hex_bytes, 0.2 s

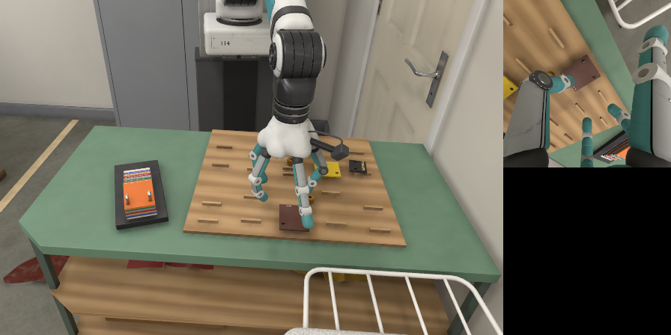R 75 445 577, 0 100 0, -100 0 2, 74, tips 0 -45 147, 110 -35 132, 26 36 147, -26 36 146, -113 -36 129. Base. Camera 540, 2 57 82, 100 -3 0

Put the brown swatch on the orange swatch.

811718891804806866877800800800800800800800800800800800800800800800800800800
